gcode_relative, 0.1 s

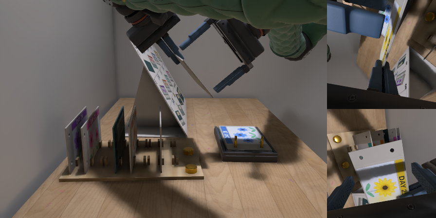R 689 0 1014, 76 11 -64, 63 10 77, 110. L 746 -71 1027, -56 -39 -73, 76 11 -64, 2. Base. Camera 732 635 1092, 6 -96 -26, -100 -6 -1

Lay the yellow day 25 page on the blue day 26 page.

T1 G91 G1 X3.4 Y0.7 Z-3.6 A-0.2 B-0.1 C0.2 S109.8
T2 G91 G1 X0.0 Y0.0 Z0.0 A0.0 B0.0 C0.0 S0.0
